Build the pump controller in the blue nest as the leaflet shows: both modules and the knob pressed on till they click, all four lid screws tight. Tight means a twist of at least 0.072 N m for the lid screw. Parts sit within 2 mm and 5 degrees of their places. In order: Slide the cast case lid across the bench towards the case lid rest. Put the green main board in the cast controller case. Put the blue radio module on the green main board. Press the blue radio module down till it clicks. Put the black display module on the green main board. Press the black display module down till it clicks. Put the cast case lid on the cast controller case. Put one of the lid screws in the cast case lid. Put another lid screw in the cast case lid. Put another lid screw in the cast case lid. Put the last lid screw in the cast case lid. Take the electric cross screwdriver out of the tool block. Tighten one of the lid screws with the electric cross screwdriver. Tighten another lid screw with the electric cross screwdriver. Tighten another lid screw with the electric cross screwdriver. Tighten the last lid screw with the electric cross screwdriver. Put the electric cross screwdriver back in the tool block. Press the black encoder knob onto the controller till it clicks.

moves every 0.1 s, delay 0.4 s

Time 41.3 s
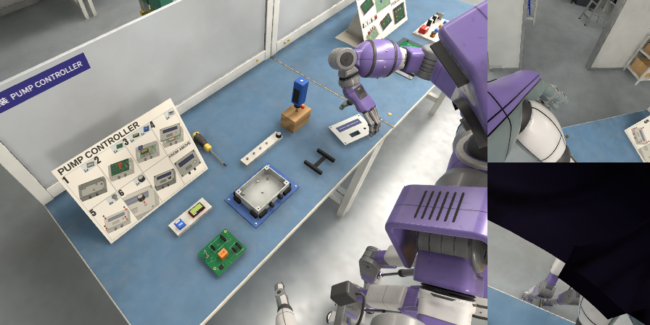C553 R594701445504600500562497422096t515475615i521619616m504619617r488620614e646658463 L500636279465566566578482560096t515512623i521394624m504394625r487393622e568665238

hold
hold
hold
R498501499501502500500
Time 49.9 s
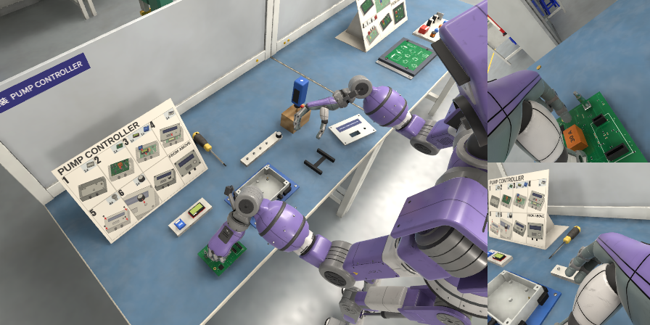C553 R552711441465571439414500550060t515507625i521583626m504581626r488580622e652707428 L479741344500600500571500571021t515480624i516431624m506457574r490460566e560710323

Rt500499500i500498500m500499500 Lt500501501i500499501m500500501
Rt500504499i500497499m500498499 Lt500495500i500505500
Rt500499500i500502500m500501500
Lt500495500i500505500
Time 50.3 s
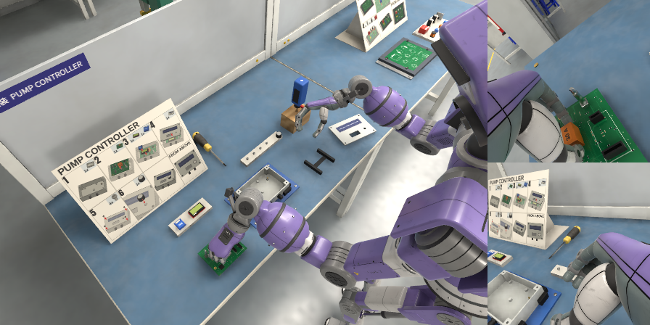C553 R552711441465571439414500550040t515519624i521574625m504574625r488575622e652707428 L479742344500600500571500571021t515478624i515428625m506456574r490460566e560710323

Lt500496500i500505500
Lt500496500i500505500
Lt501494498i501507498
Lt502479493i504522492m500500497r500500498
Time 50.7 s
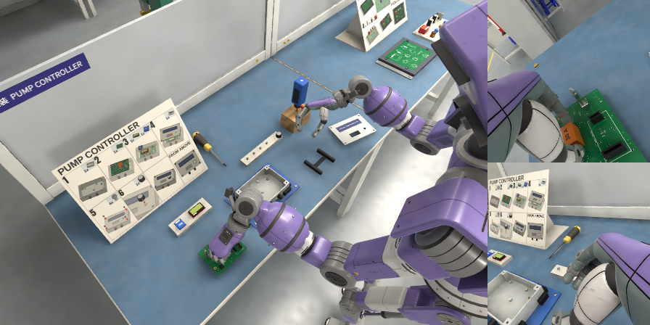C553 R552711441465571439414500550039t515520624i521574625m504574625r488575622e652707428 L479742344500600500571500571014t515474624i515433625m506456574r490460566e560710323

Lt504465485i506534483r500500497
Lt505461482i507537480m500500497
Li506537480m500500497r500500497
L500499500t505461481m500500497r500500497
L500494500m500500497
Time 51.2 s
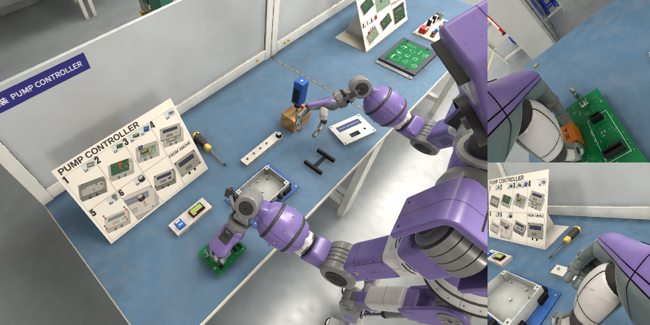C553 R552711441465571439414500550040t515519624i521574625m504574625r488575622e652707428 L479742344500600500571500571010t515471624i517436625m506456573r490460565e560710323

L500488500m500500497r500499497
L500481500
L500478500t505462482m500500497r500499497
L500480500e493497499
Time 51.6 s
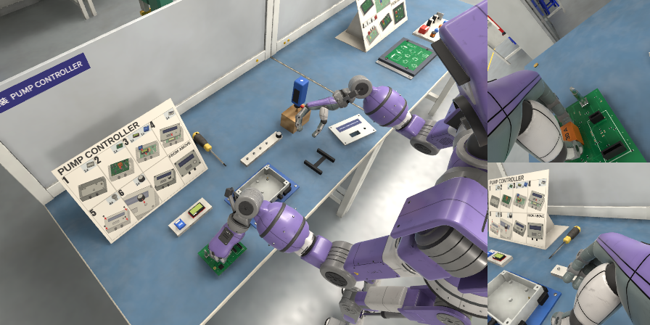C553 R552711441465571439414500550040t515519624i521574625m504574625r488575622e652707428 L479742344500600500571500571009t515470624i516436625m506456569r490460561e560710324

L500485500m500500497r500499498
L500492499
L500497500
Lm500499499r500499499
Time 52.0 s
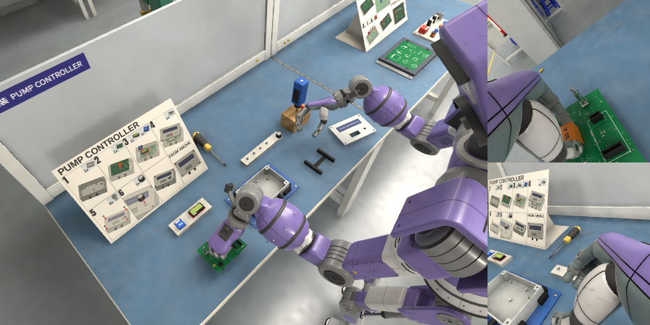C553 R552711441465571439414500550040t515519624i521574625m504574625r488575622e652707428 L479734345500600500571500571009t515470624i516436625m507456566r490459558e558709324

hold
hold
L501500501500503500500
L501499503500506500500
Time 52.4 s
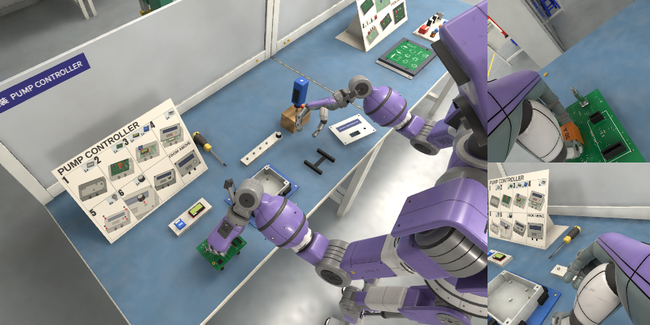C553 R552711441465571439414500550040t515519624i521574625m504574625r488575622e652707428 L479731344500600500571500571010t515470624i516436625m507456563r490457556e557709324

L502499505500510501500
L503499507501514501500
L504499509501518500500
L504498511501521500500e500503480
L505499511500523501500e497502472
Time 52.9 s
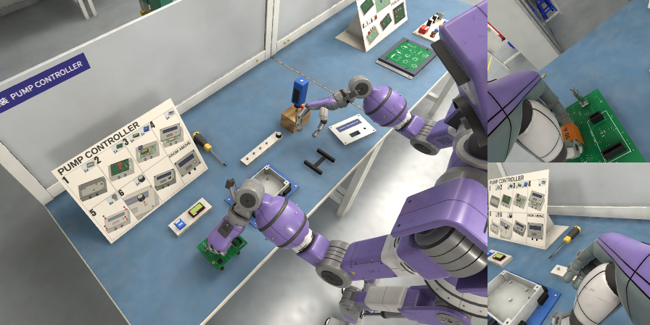C553 R552711441465571439414500550040t515519624i521574625m504574625r488575622e652707428 L480731345500600500575500566010t515470624i516436625m507455563r490457556e558709322

L505499512501525500500e498501474
L506499513501526500500
L506499513501525500500
L506499514501525500500
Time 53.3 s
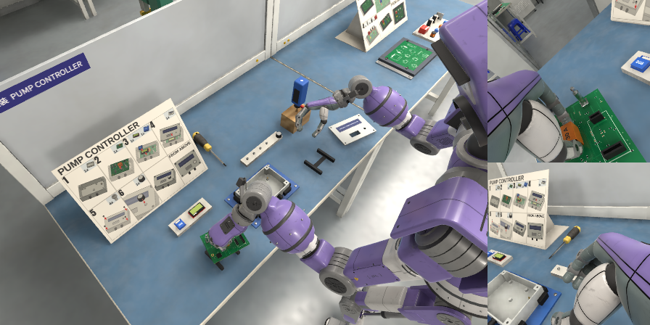C553 R552711441465571439414500550040t515519624i521574625m504574625r488575622e652707428 L481730350499600501590501543010t515470624i516436625m507455563r490457556e559711314

L505499514501525500500
L506500514501526500500
L506499514501525500500
L506499514500524500500
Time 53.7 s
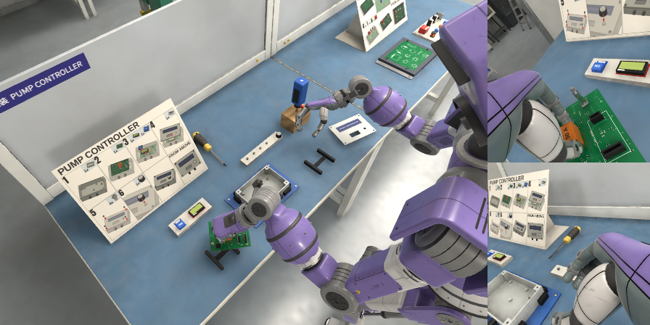C553 R552711441465571439414500550040t515519624i521574625m504574625r488575622e652707428 L484730355499600502600501506010t515470624i516436625m507455563r490457556e559711307

L507499515500525500500
L507500515501525500500
L506500514501525500500
L506499514501525500500
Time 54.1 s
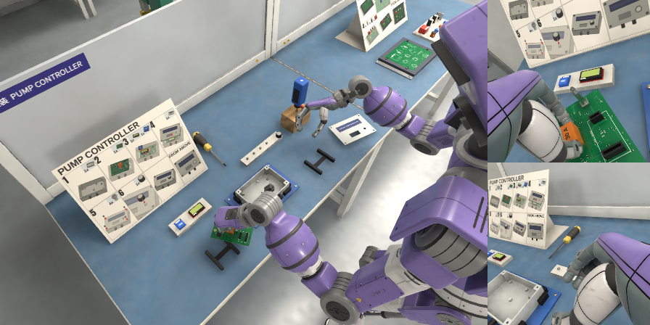C553 R552711441465571439414500550040t515519624i521574625m504574625r488575622e652707428 L486730362500600502595501468010t515470624i515436625m507455563r490457556e556709301

L507499516500525500500
L508500516500525499500
L509500516501525499500
L509499516501524500500
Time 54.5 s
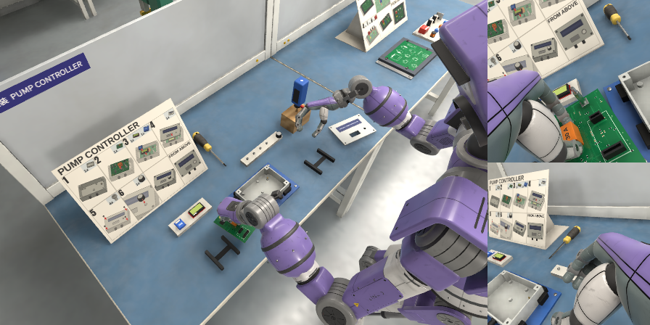C553 R552711441465571439414500550040t515519624i521574625m504574625r488575622e652707428 L489730368500600502576501435010t515470624i515436625m507455563r490457556e552706297

L510499517500525500500
L510499517500525500500
L510500517500525500500
L511500517500525500500
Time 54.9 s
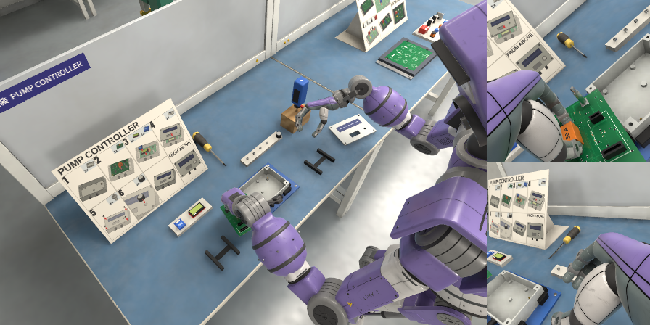C553 R552711441465571439414500550040t515519624i521574625m504574625r488575622e652707428 L493730375502600502546501411010t515470624i515436625m507455563r490457556e546703298

L511500518500525499500
L512500519500525499500
L512500519500525500500
L513500520500525500500
